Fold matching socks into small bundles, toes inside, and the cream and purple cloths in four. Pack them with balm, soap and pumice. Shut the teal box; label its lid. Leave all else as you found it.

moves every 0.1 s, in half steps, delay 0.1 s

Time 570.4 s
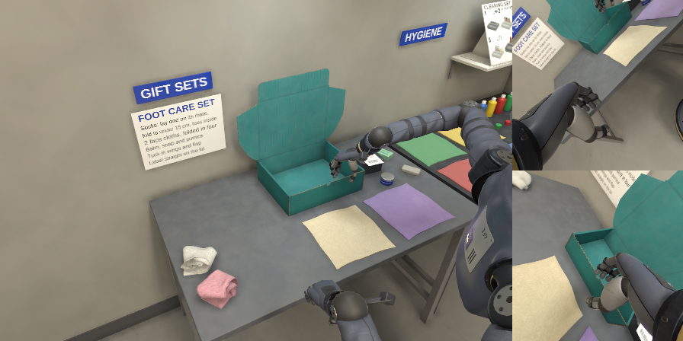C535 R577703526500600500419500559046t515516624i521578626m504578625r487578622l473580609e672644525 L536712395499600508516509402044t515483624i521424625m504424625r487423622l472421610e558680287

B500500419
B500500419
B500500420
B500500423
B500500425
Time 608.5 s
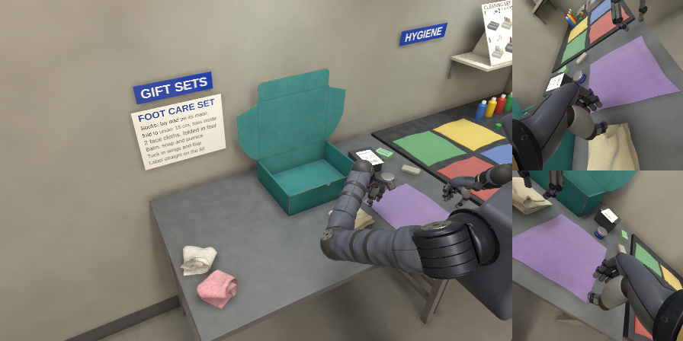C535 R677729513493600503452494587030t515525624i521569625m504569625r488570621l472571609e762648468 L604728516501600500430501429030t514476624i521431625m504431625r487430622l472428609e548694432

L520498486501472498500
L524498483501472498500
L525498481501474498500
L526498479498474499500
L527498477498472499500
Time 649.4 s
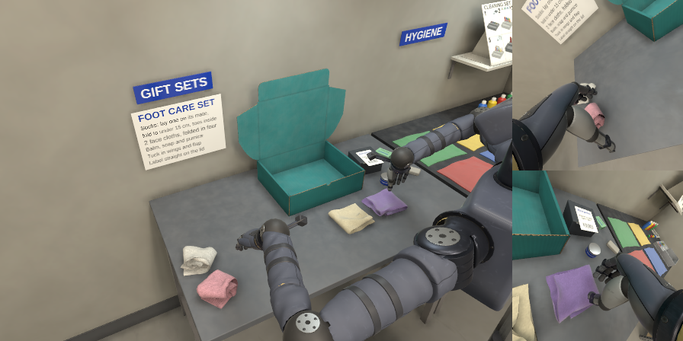C535 R622721532500600500540500592030t515524624i521569625m504569625r487570622l472572610e687651528 L492709436500600500553500415096t515513623i521394624m504394625r487393621l473399604e514648335

R555500493500508500500 B507500524
R555500493500510500500 B507500523
R555500493500510500500 L500498500 B507500523
R552500494500510500500 B507500523
R552500494498510499500 L499500502 B507500522
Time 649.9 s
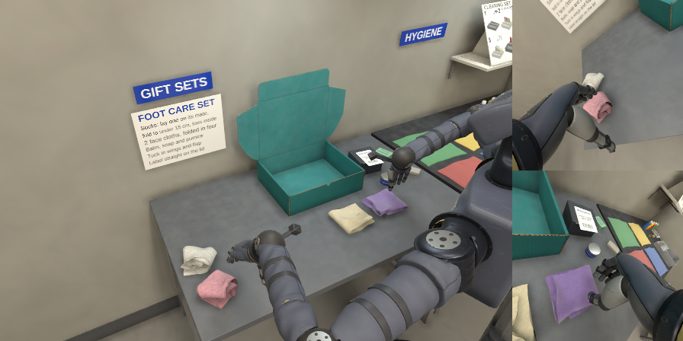C535 R623721532499600500540500592030t515524624i521569625m504569625r487570622l472572610e687650532 L486709424500600500561500421096t515513623i521394624m504394625r487393621l473399604e517648327

R552500494499508497500 L501500503 B507500521
R549500495501508498500 L501500503 B507500521
R546500496500508500500 L501500503 B506500520
R545500495500508500500 L500500504 B506500519
R546500493500508500500 L502500505 B506500518
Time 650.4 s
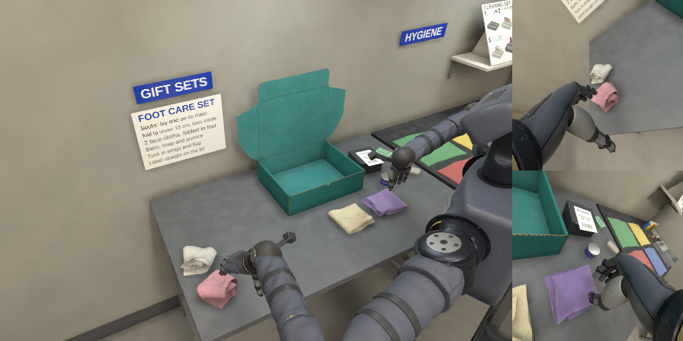C535 R623721532500600500540500592030t515524624i521569625m504569625r487570622l472572610e686650535 L481709415500600500568500426096t515513623i521394624m504394625r487393621l473399604e521648320

R542500496500508500500 L500500504 B505500517
R539500497500508500500 L500500504500502500500 B505500515
R538500496500508500500 L502498505 B505500514
R536500495500506500500 L501498507 B504500513
R530500497500506500500 L499500506 B503500512
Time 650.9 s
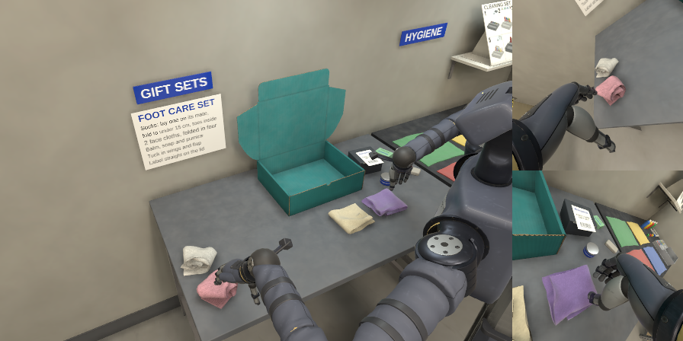C535 R624720533499600500541500591030t515524624i521569625m504569625r487570622l472572610e686649536 L479709408500600500571500430096t515513623i521394624m504394625r487393621l473399604e523649316

R528500498500506500500 L500500504500502500500 B503500510
R526500497 L502500505 B503500509
R523500498500504500500 L501500507 B503500507
R519500498500504500500 L501500507500502500500 B502500506
R516500499500504500500 L501500507 B501500505
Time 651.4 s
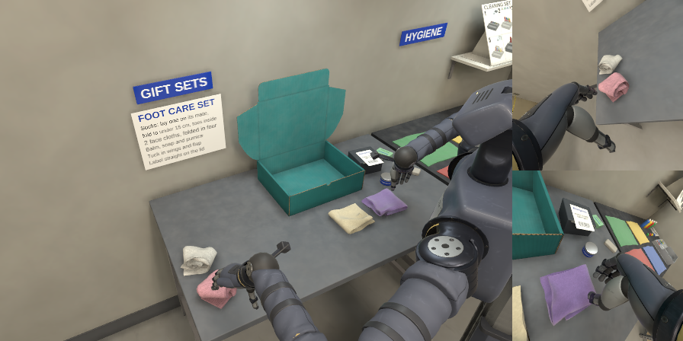C535 R626721533499600500542500591030t515524624i521569625m504569625r487570622l472572610e687648535 L477709405500600500574500432096t515513623i521394624m504394625r487393621l473399604e524649314

R513500500 L501500507
R509500500 L499498506
R504500497 L500500509500502500500
L500500509 B501500498
L499500506 B502500496
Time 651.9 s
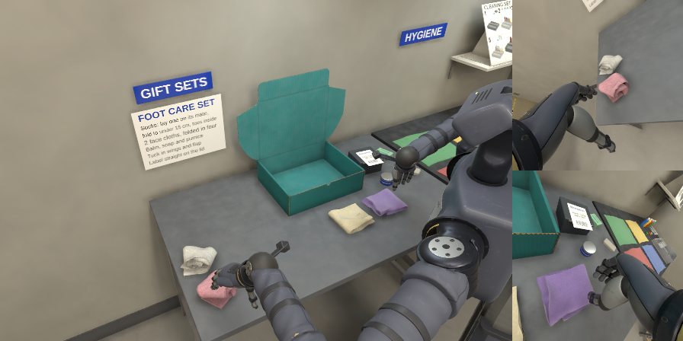C535 R627721532499600500543500590030t515524624i521569625m504569625r487570622l472572610e688647534 L477709406500600500573500432096t515513623i521394624m504394625r487393621l473399604e523650314

L498500508500502500500 B502500495
R498500499 L500500509 B502500493
R496500498498498499500 L501500507 B502500491
R495500497 L501500507499502502500 B503500490
R491500496500496500500 L501500507 B504500489
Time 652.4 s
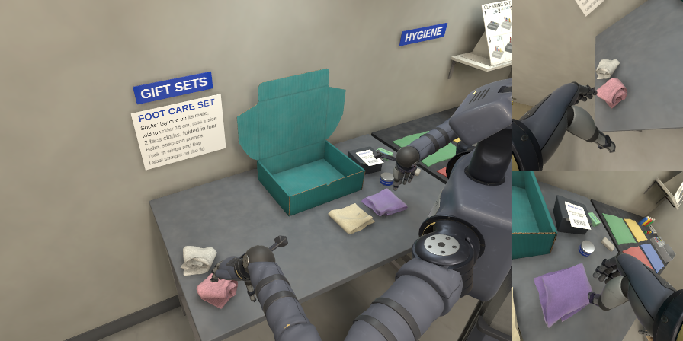C535 R629721533500600500544500590030t515524624i521569625m504569625r487570622l472572610e690647534 L476709412500600500571500430096t515513623i521394624m504394625r487393621l473399604e519650319

R487500496 L499500506 B504500487
R487500496500496500500 L499500506 B504500486
R487500496500494500500 L501500507500502500500 B505500485
R485500495500494500500 L501498507 B505500483
R483502494500494500500 L501500507 B505500482
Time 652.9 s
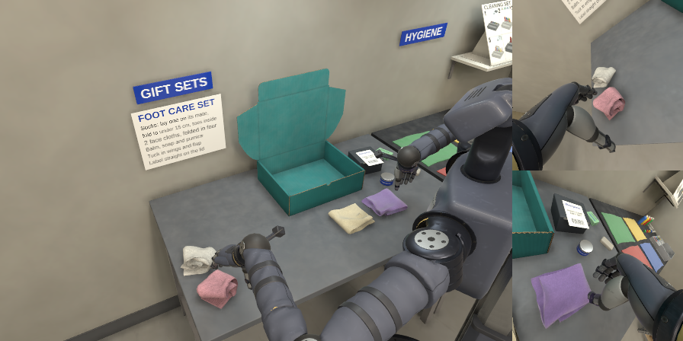C535 R630721533500600500545500589030t515524624i521569625m504569625r487570622l472572610e691648534 L475709423499600500566500425096t515513623i521394624m504394625r487393621l473399604e512650327

R481502493500494500500 L502500505 B506500481
R479500492500494500500 L502500505500502500500 B506500481
R477500493500492500500 B506500480
R476500490500492500500 L500500504 B507500479
R476498490500492500500 B507500478
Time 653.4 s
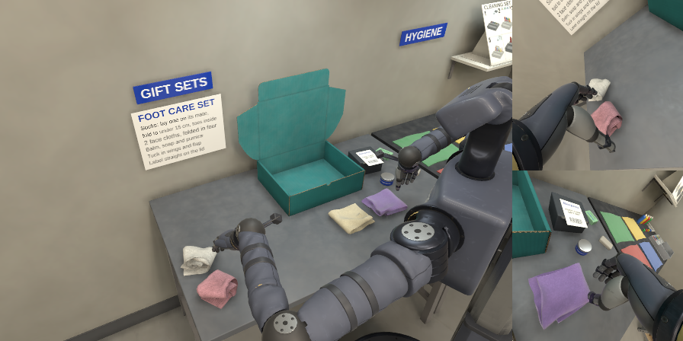C535 R631721533500600500546500589030t515524624i521569625m504569625r487570622l472572610e692650535 L474709438499600500560500420096t515513623i521394624m504394625r487393621l473399604e503651339

R475500492500492500500 L500500504 B507500477
R476500490500492500500e472496517 L502500505500502500500 B507500477
R474498490500490500500e470498516 B507500476
R471498490500490500500 B507500476
R472500489500492500500 L500500500 B507500476
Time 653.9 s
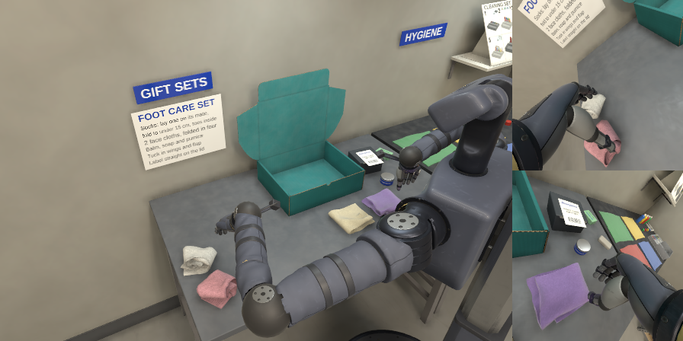C535 R632721532500600500547500588030t515524624i521569625m504569625r487570622l472572610e692650536 L475709455499600500551500414096t515513623i521394624m504394625r487393621l473399604e494651354

R471500490500492500500 B507500476
R471500490500490500500 B508500476
R471500490500490500500 B508500476
R470500492500490500500 B507500477
R470500492499490502500 B507500477
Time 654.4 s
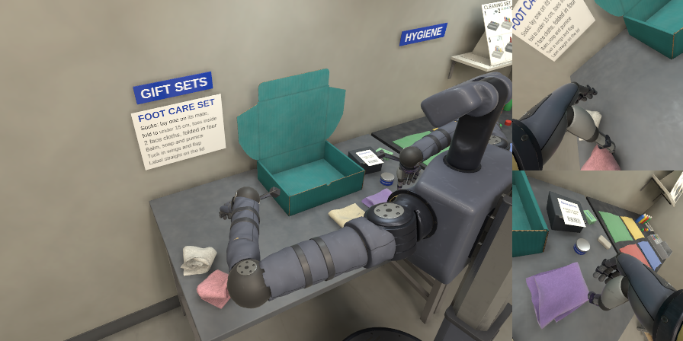C535 R632720532500600500547500588030t515524624i521569625m504569625r487570622l472572610e692652537 L476709470499600500544500410096t515513623i521394624m504394625r487393621l473399604e487651370

R471500490499490502500 L501498498 B507500478
R473500491500492500500 B507500478
R472500493500492500500 L499500497 B506500479
R472500493500490500500 B506500479
R475500492500490500500 L500500496500498500500 B506500480
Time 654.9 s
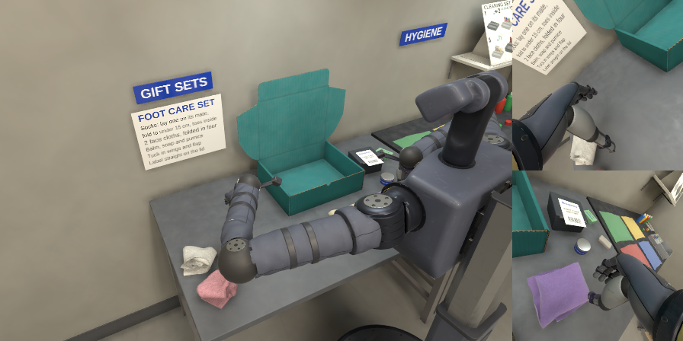C535 R631721532500600500547500588030t515524624i521569625m504569625r487570622l472572610e692654538 L480709487499600500535500406096t515513623i521394624m504394625r487393621l473399604e481651384

R475498492500492500500e469498514 L498500495 B506500482
R474500494500492500500 L496500494 B505500483
R476500495500492500500 B505500484
R478500494500494500500 L498498495 B505500485
R479500497500494500500 L498498495500498500500 B504500486
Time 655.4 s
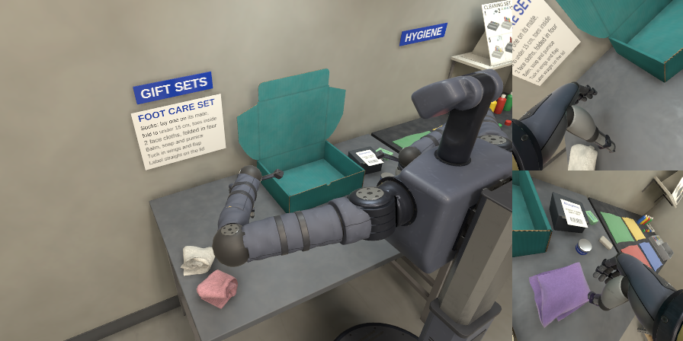C535 R631721532500600500546500589030t515524624i521569625m504569625r487570622l472572610e691654539 L483709498499600500529500404096t515513623i521394624m504394625r487393621l473399604e478651395

R481500497500494500500 L498500495 B504500488
R484498497500494500500 L498500495 B504500489
R484498497 L496500494500498500500 B503500491
R486500497500496500500 L496500494 B502500492
R488500497 L495500493 B502500494
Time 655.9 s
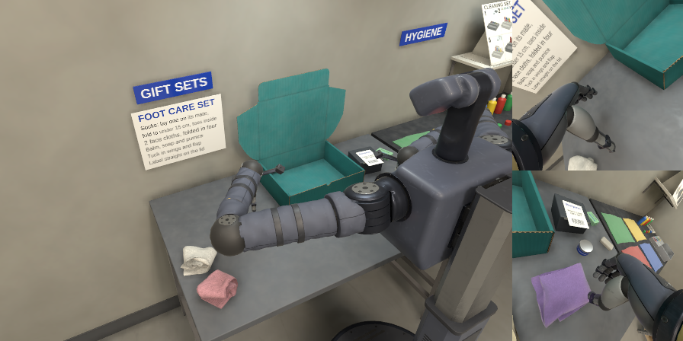C535 R629720532500600500545500589030t515524624i521569625m504569625r487570622l472572610e690655540 L484709504499600500526500404096t515513623i521394624m504394625r487393621l473399604e476650402

R490500497500496500500 L496500494 B501500495
R491500500 L496500494500498500500
R493500501 L497500492 B501500499
R494498499501498503500 L495500491500498500500
R496500500 L495500496
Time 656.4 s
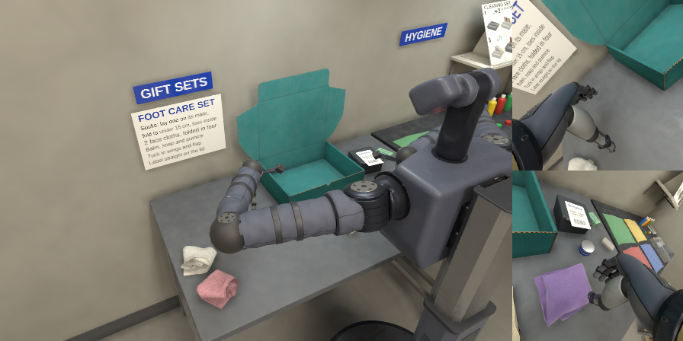C535 R628721532500600500544500590030t515524624i521569625m504569625r487570622l472572610e688656540 L484709505499600500526500403096t515513623i521394624m504394625r487393621l473399604e475650403

R497500501 L499500497
hold
hold
hold
R501500503500504500500t500494500i500506500m500506500r500506500l500506500
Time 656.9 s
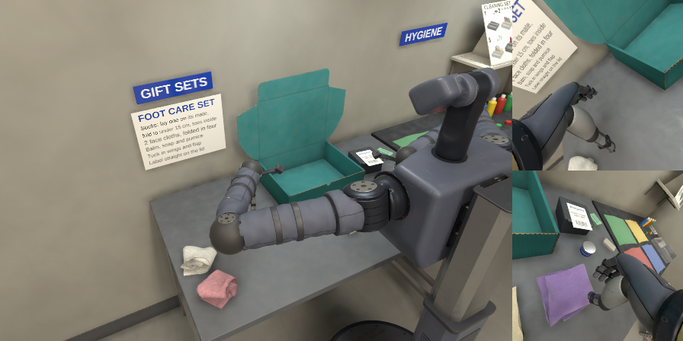C535 R627720533499600500543500590030t515524624i521569625m504569625r487570622l472572610e688656540 L484709504499600500527500404096t515513623i521394624m504394625r487393621l473399604e476650402

R505500504499508502500t500492500i500508500m500507500r500508500l500508500e497488501
R505502507497514501500m500506500e497478505
R506504510496518503500m500503500e494476504
R508508511496520503500e498478504
R509510513496524503500
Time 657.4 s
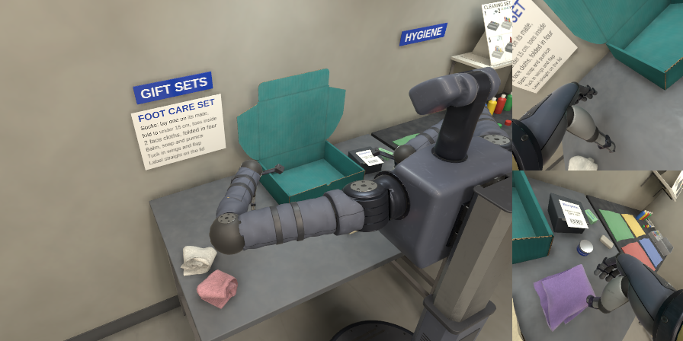C535 R628721534498600499552502585045t515517624i521577625m504576625r487577622l472579610e688652541 L484709504499600500527500404096t515513623i521394624m504394625r487393621l473399604e476650402

R509512513496526503500
R508516511496526503500
R508520511496524503500
R506522510496524505500
R506522510496524505500
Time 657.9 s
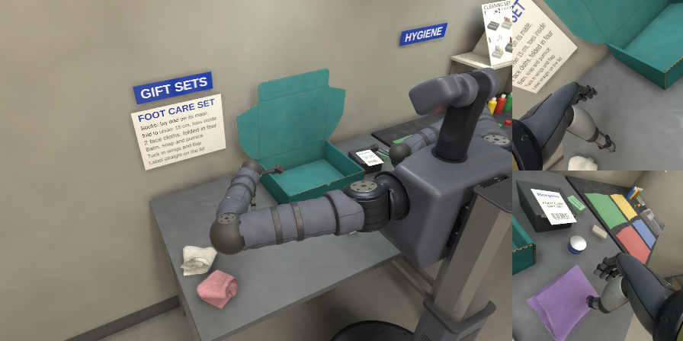C535 R630724537495600497569506572045t515517624i521577625m504577625r487578622l472580610e688653541 L484709504499600500527500404096t515513623i521394624m504394625r487393621l473399604e476650402

R506524510496524503500
R505526507496526503500
R505528507496524503500
R505532509496520503500
R504538506496516503500
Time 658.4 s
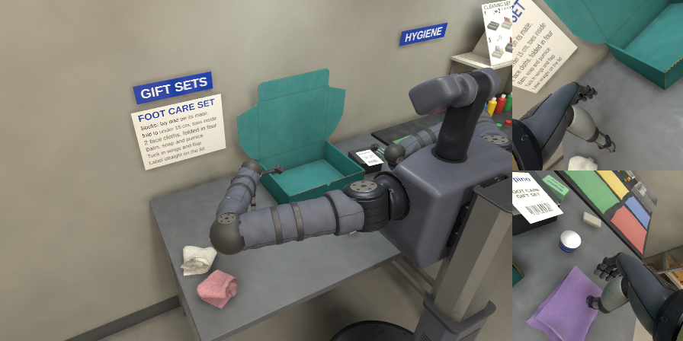C535 R632732540490599494585512551045t515517624i521577625m504577625r487578622l472580610e689657540 L484709504499600500527500404096t515513623i521394624m504394625r487393621l473399604e476650402

R502540505498512504500
R503540504498510504500
R503532504498508504500
R502522501
R500512500502502501500
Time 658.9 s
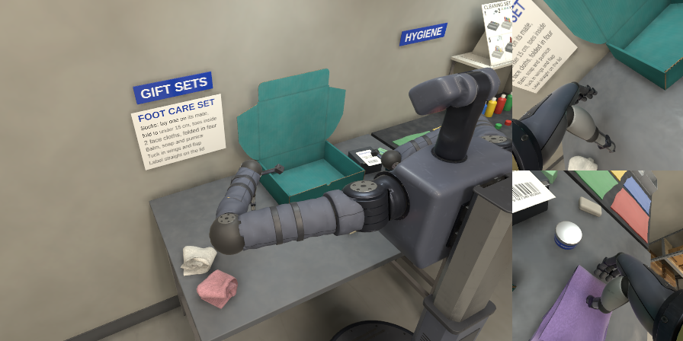C535 R632743541486599493590516540045t515517624i521577625m504577625r487578622l472580610e689662539 L484709504499600500527500404096t515513623i521394624m504394625r487393621l473399604e476650402

R500504500
Rt501500500
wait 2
R500502500
R500504500t501501501
hold
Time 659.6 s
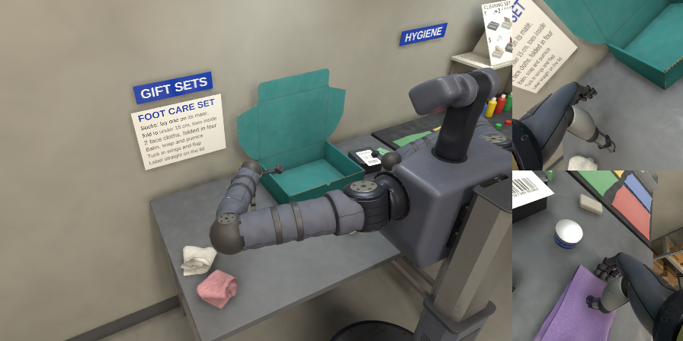C535 R632744541485599494590516540046t515516624i521577625m504577625r487578622l472580610e689662539 L484709504499600500527500404096t515513623i521394624m504394625r487393621l473399604e476650402

hold
R500504500
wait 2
Rt501502500i500498500m500498500r500498500l500498500
R498504499t501509499i500497500r500494500l500494500
Rt501516497i499493499m500496499
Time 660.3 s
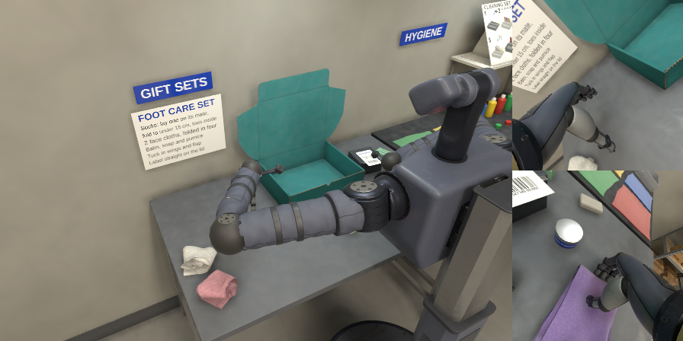C535 R632745541485599494590516540045t515517625i521577625m504577625r487577622l472579610e689663539 L484709504499600500527500404096t515513623i521394624m504394625r487393621l473399604e476650402

R500504500t502521496i499491499m500495499r500495500l500495500
Rt502518496i500491499m500494499r500496500l500497500
Rt501512497i500494499r500496500l500496500
R502506501t500505499i500497500m500496500r500495500l500495500
R502506501t500501500i500499500m500498500
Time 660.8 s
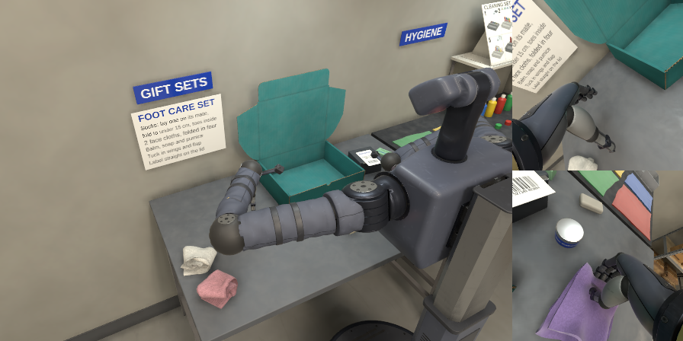C535 R632745541485599494590516540021t516533622i521568624m504570624r487569622l472572610e688663539 L484709504499600500527500404096t515513623i521394624m504394625r487393621l473399604e476650402

Rt500502500i500498500m500498500r500497500l500497500
Rt500503500m500498500r500498500
Rt501505499i500497499m500497499
Rt501512497i500493499m500495499r500498500l500499500
Rt501514496i500492499m500495499l500498500
Ri500493499m500495499
Rt501513496i500493498m500495499r500497500l500497500
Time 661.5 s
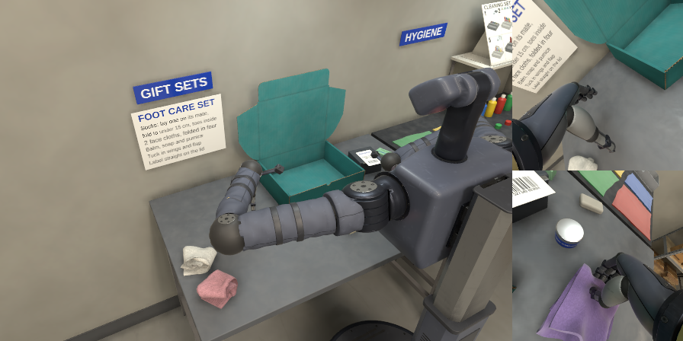C535 R632745541485599494590516540015t515535622i521564624m504566624r487564622l472566610e688663539 L484709504499600500527500404096t515513623i521394624m504394625r487393621l473399604e476650402

Rt501513496
Rm500496499
Ri499494498r500498499l500499500
Rt501513496m501496499l500499500
Ri500493498
Rr500499500l500499500
Rt501513495m500496499
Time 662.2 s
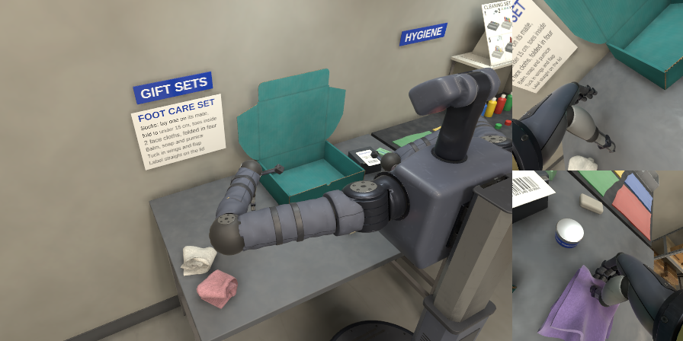C535 R632745541485599494590516540011t516537623i521562624m504563624r487561621l472563610e688663539 L484709504499600500527500404096t515513623i521394624m504394625r487393621l473399604e476650402

Ri499493498m500495499r500498500l500499500
hold
Rt501513495i499492498
Rt501514495
Rl500499500
hold
Rr500499500
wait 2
R500496500
R500492500499500497500
R496484498500500496500i500492498m500495498
R495472497500500496500r500499500
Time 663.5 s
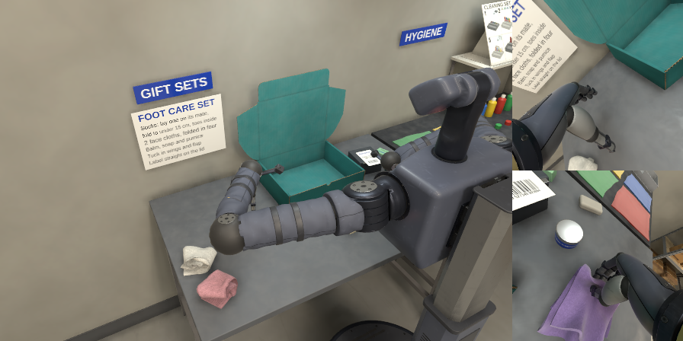C535 R632744541486599494590515540009t516538622i521562624m504562625r487559622l472561610e688662539 L484709504499600500527500404096t515513623i521394624m504394625r487393621l473399604e476650402

R491464496502500496500l500499500
R491460496503500495500t501514495
R489458495501498494500r500499500e480472513
R488458497501498494500e477460515
R488458497501494498500i500491497e481458511
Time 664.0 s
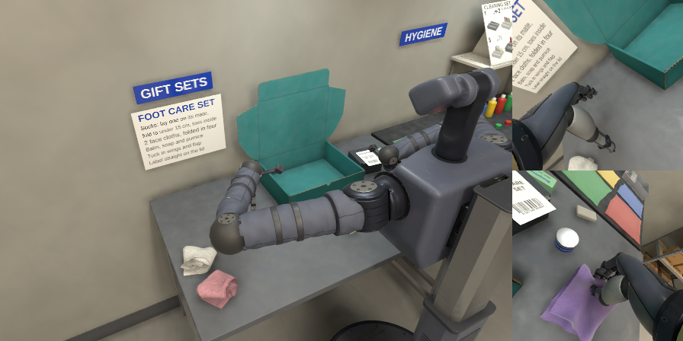C535 R630734540490599495591511541008t516539622i521562625m504562625r487558622l472560610e685658541 L484709504499600500527500404096t515513623i521394624m504394625r487393621l473399604e476650402

R488458497500490500500r500499500e489456508
R489460499499488502500e491460505
R487460498497488501500e496460505
R487460500496486503500e494456504 Le499498502
R487460500498486504500e500460500
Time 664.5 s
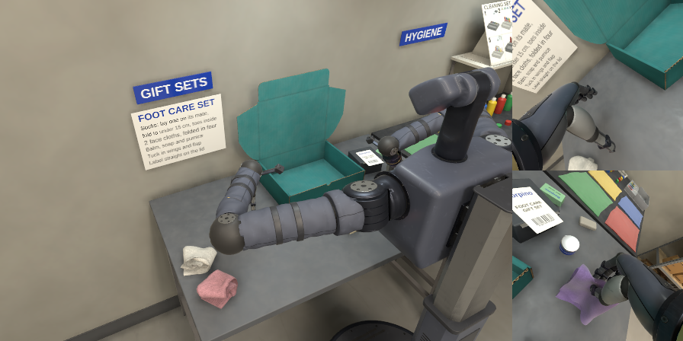C535 R627723540491599495587510548008t516539622i521562625m504562625r487558622l472560610e681646543 L484709504499600500527500404096t515513623i521394624m504394625r487393621l473399604e476650402

R485460499499486502500
R484460501499486502500
R486464502499488502500
R488468503497490501500
R490476502497492501500
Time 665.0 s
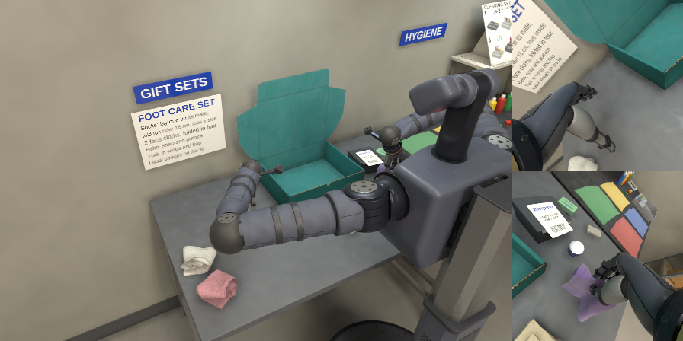C535 R622711540490599492580513559008t517539622i521562625m504562625r487557622l472560610e681638543 L484709504499600500527500404096t515513623i521394624m504394625r487393621l473399604e476650402

R493484501499494502500
hold
hold
hold
hold
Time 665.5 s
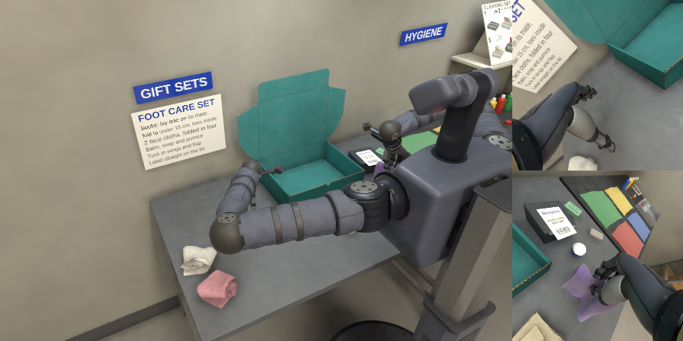C535 R621708540490599490577514563008t517539622i521562625m504562625r487557622l472560610e681636543 L484709504499600500527500404096t515513623i521394624m504394625r487393621l473399604e476650402

hold
hold
hold
hold
hold
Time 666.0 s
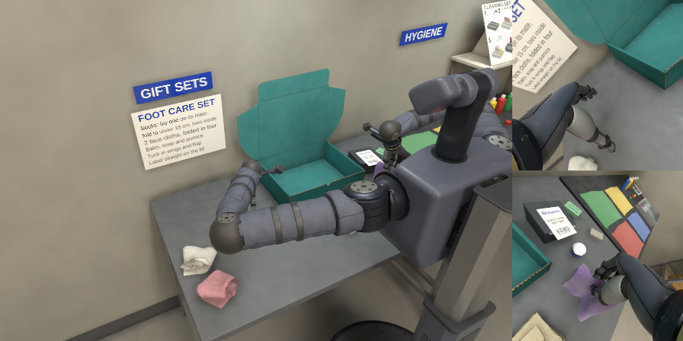C535 R621708540490599490577514563008t517539622i521562625m504562625r487557622l472560610e681636543 L484709504499600500527500404096t515513623i521394624m504394625r487393621l473399604e476650402

hold
hold
hold
hold
hold
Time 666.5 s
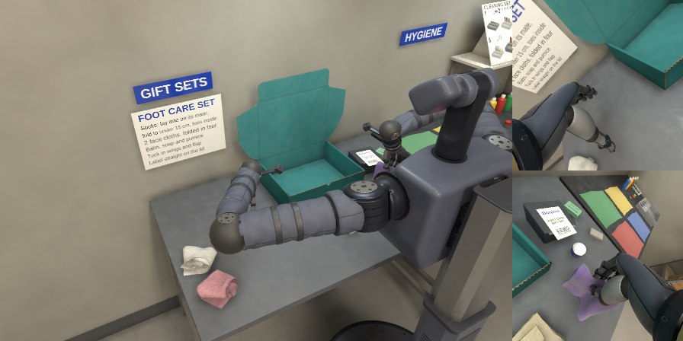C535 R621708540490599490577514563008t517539622i521562625m504562625r487557622l472560610e681636543 L484709504499600500527500404096t515513623i521394624m504394625r487393621l473399604e476650402

hold
hold
hold
hold
hold
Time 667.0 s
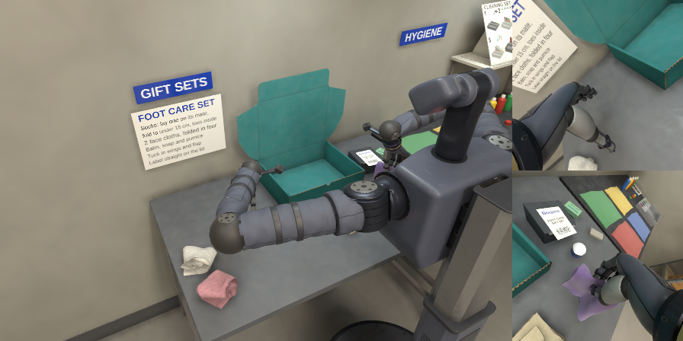C535 R621708540490599490577514563008t517539622i521562625m504562625r487557622l472560610e681636543 L484709504499600500527500404096t515513623i521394624m504394625r487393621l473399604e476650402

hold
hold
hold
hold
hold
hold
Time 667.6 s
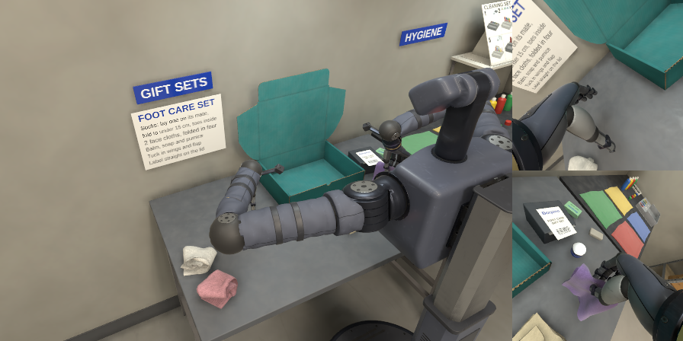C535 R621708540490599490577514563008t517539622i521562625m504562625r487557622l472560610e681636543 L484709504499600500527500404096t515513623i521394624m504394625r487393621l473399604e476650402

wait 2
R497494501500498500500
R495490502500494500500
R493486501499490502500
R491482500499488502500
R488478503499488502500
R485476504499486502500
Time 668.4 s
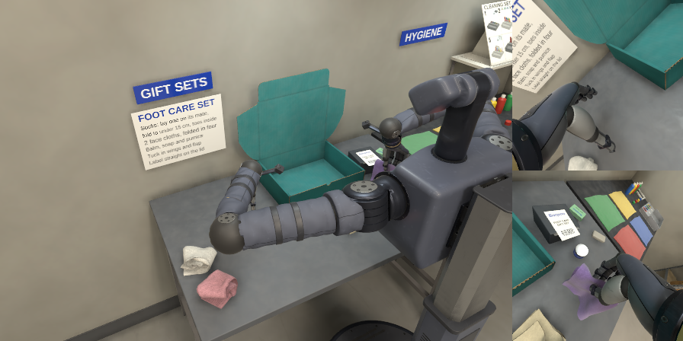C535 R619705540490599489572515567008t517539622i521562625m504562625r487557622l472560610e681635543 L484709504499600500527500404096t515513623i521394624m504394625r487393621l473399604e476650402

R482474505496482503500
R479472506496480503500
R479472507498478504500m500495499
R474472507498476504500
R473476509498474504500l500499500
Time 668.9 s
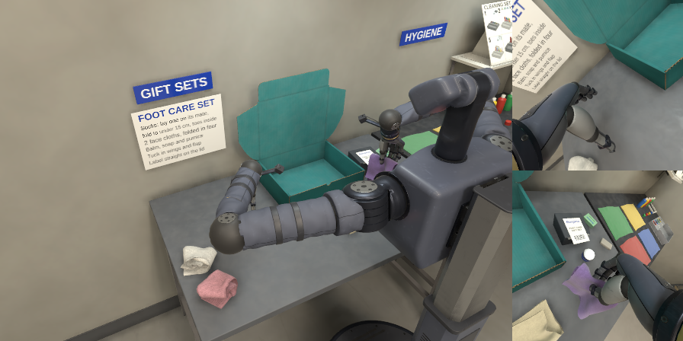C535 R614697541490598485559518579008t518539623i521562625m504561625r487557622l472560610e681631542 L484709504499600500527500404096t515513623i521394624m504394625r487393621l473399604e476650402

R472480511496474503500t499514495
R471486513496474503500r500499500
R470492512497474501500i499490497
R469494514497474501500m501495498
R469494514497474501500e486492502
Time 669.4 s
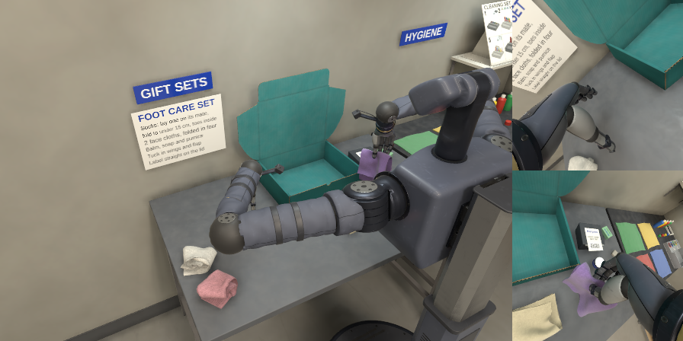C535 R607693544492598480540521589007t519539623i521562625m504561625r487557622l472559610e679629542 L484709504499600500527500404096t515513623i521394624m504394625r487393621l473399604e476650402

R466496515496476503500t499514494l500499500
R465496516496476503500m500495498
R464496518496474500500
R464496520496474500500
R464496520497474501500
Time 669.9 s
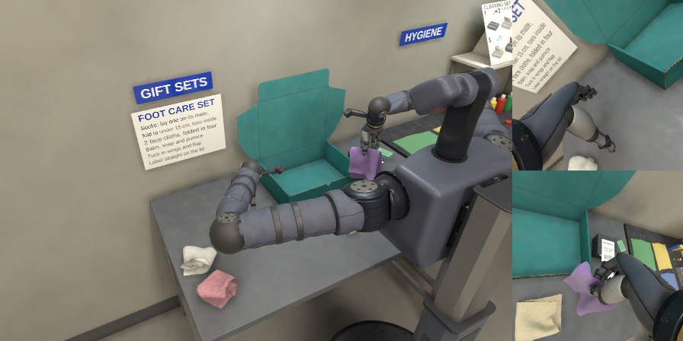C535 R596691548497597475514525596007t519539623i521562625m504560625r487556622l472558610e674629543 L484709504499600500527500404096t515513623i521394624m504394625r487393621l473399604e476649402

R464496520497474501500
R464496523496474503500
R465498525496476503500
R467500526497476501500
R469500527497474501500
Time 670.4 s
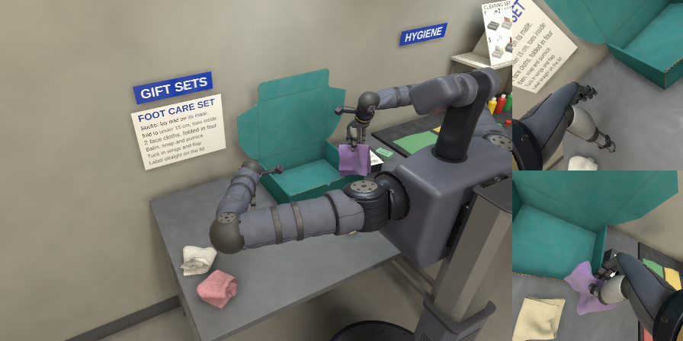C535 R586690555503596471490529595006t520540623i521562625m504560625r487556622l472558610e669630545 L484709504499600500527500404096t515513623i521394624m504394625r487393621l473399604e476649402

R468500529497478501500
R470504534497482501500
R467512540497484501500
R467518544498486499500
R467522544498486499500
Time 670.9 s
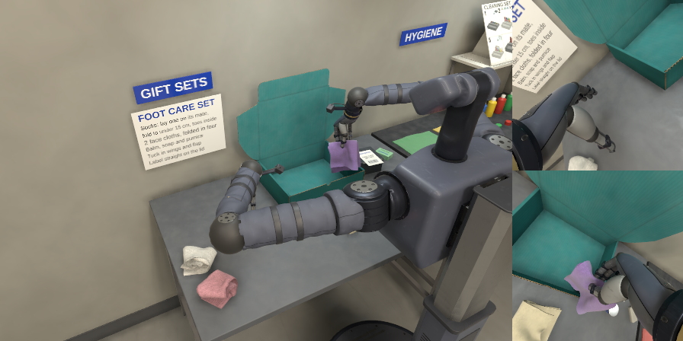C535 R578692564509595470471532590006t521540623i520562625m504560625r487556622l472558610e661632546 L484709504499600500527500404096t515513623i521394624m504394625r487393621l473399604e476649402

R470528539498486499500
R479530530500486500500
R488532521500490500500
R493534514500494500500
R496538509
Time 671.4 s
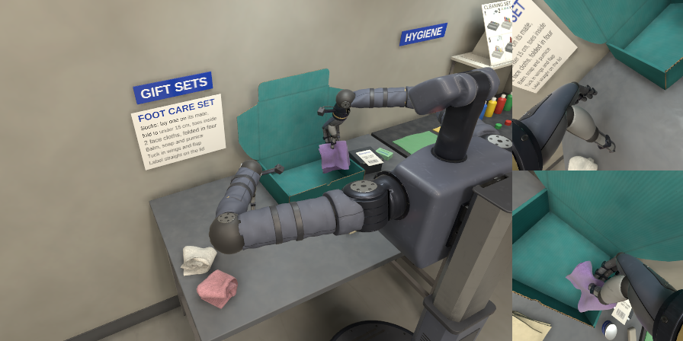C535 R571699573514594469461534585006t521540623i520562625m504560625r487556622l472558610e652638546 L484709504499600500527500404096t515513623i521394624m504394625r487393621l473399604e476649402

R499540506
R500540504
R499538502
R499536502
R499530502
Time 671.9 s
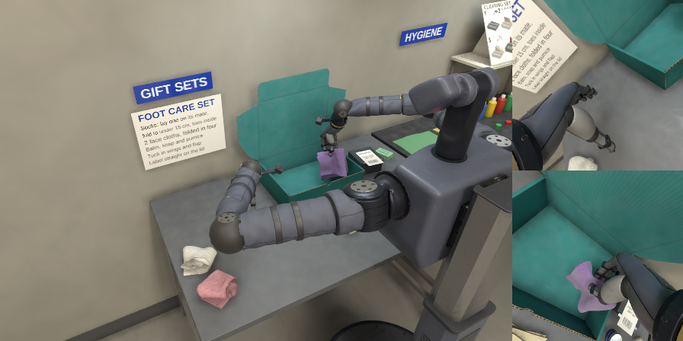C535 R570711575515594469460534585006t521540623i520562625m504560625r487556622l472558610e650644546 L484709504499600500527500404096t515513623i521394624m504394625r487393621l473399604e476649402

R500526500
R500522500
R500516500
R500510500
hold
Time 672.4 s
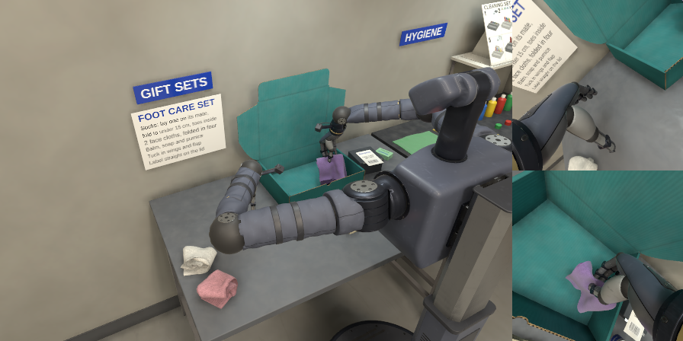C535 R570717575515594469460534585006t521540623i520562625m504560625r487556622l472558610e649647546 L484709504499600500527500404096t515513623i521394624m504394625r487393621l473399604e476649402

hold
R501498498
hold
hold
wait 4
R501502498498500499500
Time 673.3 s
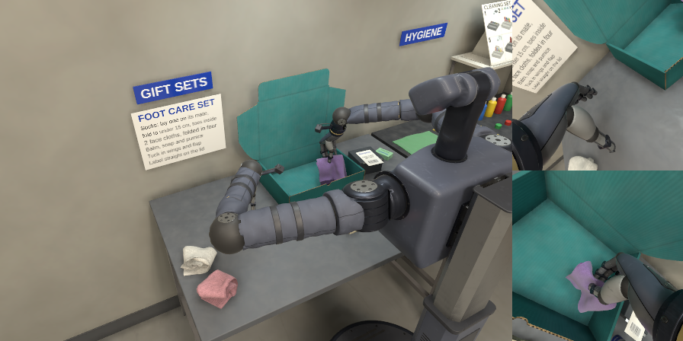C535 R570718575515594470460534585006t521540623i520562625m504560625r487556622l472558610e649648546 L484709504499600500527500404096t515513623i521394624m504394625r487393621l473399604e476649402

R503504495
R504504493496500498500
R504504491496500498500
R503506490494500499500
R503508490494500499500
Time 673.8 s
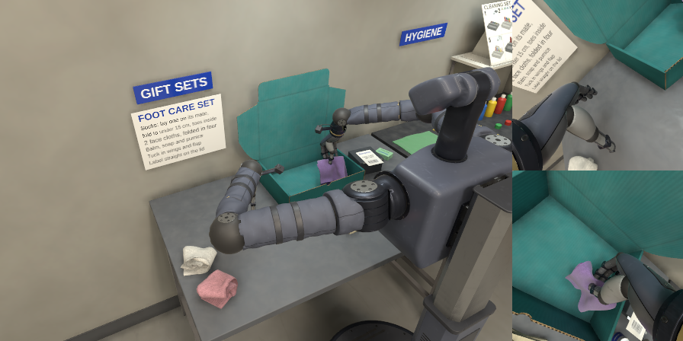C535 R571719573516593467460537584006t521540623i520562625m504560625r487556622l472558610e649648546 L484709504499600500527500404096t515513623i521394624m504394625r487393621l473399604e476649402

R503510490493500496500
R503512490493500496500
R504512493493500496500
R503512495491498496500
R502514496493498496500
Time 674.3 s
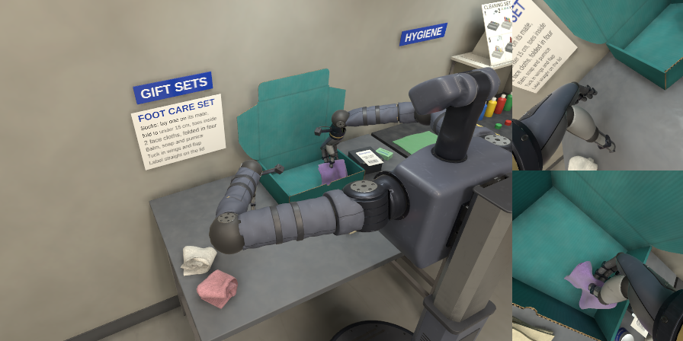C535 R571722571518590460461544581006t521540623i520561625m504560625r487556622l472558610e648650546 L484709504499600500527500404096t515513623i521394624m504394625r487393621l473399604e476649402

R500514500496500498500
R498514504
R496514507
R495514511502500501500
R496514513504500502500
